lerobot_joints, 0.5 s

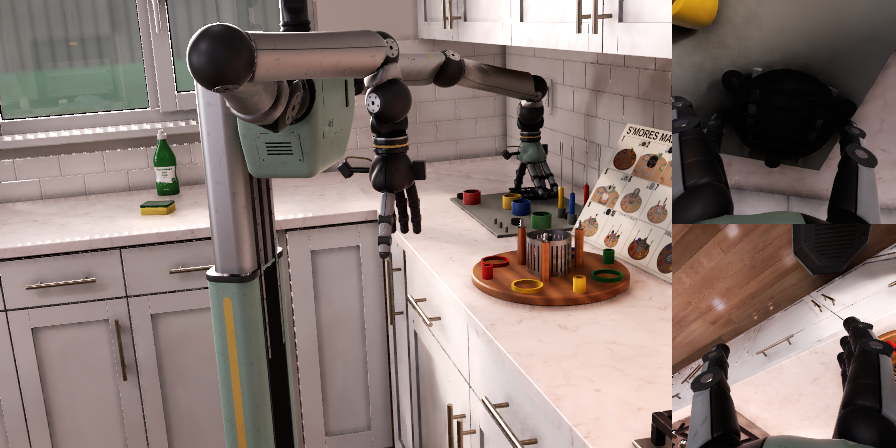R joints 157 74 -146 140 -84 17 59, 338 -357 193, 0 0 -100, 0 100 0, 126, tips 0 -75 145, 23 74 147, 0 74 147, -23 74 147. L joints 90 57 -128 33 -67 32 17, 489 712 28, 0 -1 -100, -57 82 -1, 126, tips 0 76 145, 23 -101 131, 0 -74 147, -23 -102 129. Torso joints 824. Base. Camera 661 -1651 573, -30 92 -26, 95 30 -7
{"right_j1.pos": 156.6, "right_j2.pos": 73.9, "right_j3.pos": -146.3, "right_j4.pos": 140.2, "right_j5.pos": -84.5, "right_j6.pos": 16.5, "right_j7.pos": 58.8, "right_grip.pos": 100, "right_thumb_x.pos": 0.0, "right_thumb_y.pos": -75.3, "right_thumb_z.pos": 145.1, "right_index_x.pos": 23.0, "right_index_y.pos": 73.7, "right_index_z.pos": 146.7, "right_middle_x.pos": 0.0, "right_middle_y.pos": 73.7, "right_middle_z.pos": 146.7, "right_ring_x.pos": -23.0, "right_ring_y.pos": 73.7, "right_ring_z.pos": 146.7, "left_j1.pos": 90.3, "left_j2.pos": 57.3, "left_j3.pos": -128.5, "left_j4.pos": 32.8, "left_j5.pos": -67.0, "left_j6.pos": 32.1, "left_j7.pos": 16.8, "left_grip.pos": 100, "left_thumb_x.pos": 0.0, "left_thumb_y.pos": 75.7, "left_thumb_z.pos": 144.9, "left_index_x.pos": 23.0, "left_index_y.pos": -100.7, "left_index_z.pos": 130.9, "left_middle_x.pos": 0.0, "left_middle_y.pos": -74.0, "left_middle_z.pos": 146.7, "left_ring_x.pos": -23.0, "left_ring_y.pos": -102.4, "left_ring_z.pos": 129.4, "t1.pos": 824.3, "forward.pos": 0.0, "left.pos": 0.0, "turn_left.pos": 0.0}

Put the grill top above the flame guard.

{"right_j1.pos": 156.6, "right_j2.pos": 73.9, "right_j3.pos": -146.3, "right_j4.pos": 140.1, "right_j5.pos": -84.5, "right_j6.pos": 16.5, "right_j7.pos": 58.8, "right_grip.pos": 100, "right_thumb_x.pos": 0.0, "right_thumb_y.pos": -75.3, "right_thumb_z.pos": 145.1, "right_index_x.pos": 23.0, "right_index_y.pos": 73.6, "right_index_z.pos": 146.8, "right_middle_x.pos": 0.0, "right_middle_y.pos": 73.6, "right_middle_z.pos": 146.8, "right_ring_x.pos": -23.0, "right_ring_y.pos": 73.6, "right_ring_z.pos": 146.8, "left_j1.pos": 90.4, "left_j2.pos": 57.5, "left_j3.pos": -128.4, "left_j4.pos": 33.0, "left_j5.pos": -67.0, "left_j6.pos": 31.8, "left_j7.pos": 16.8, "left_grip.pos": 88, "left_thumb_x.pos": 0.0, "left_thumb_y.pos": 64.8, "left_thumb_z.pos": 145.2, "left_index_x.pos": 23.0, "left_index_y.pos": -103.5, "left_index_z.pos": 128.1, "left_middle_x.pos": 0.0, "left_middle_y.pos": -65.0, "left_middle_z.pos": 146.7, "left_ring_x.pos": -23.0, "left_ring_y.pos": -103.3, "left_ring_z.pos": 128.7, "t1.pos": 824.3, "forward.pos": 0.0, "left.pos": 0.0, "turn_left.pos": 0.0}
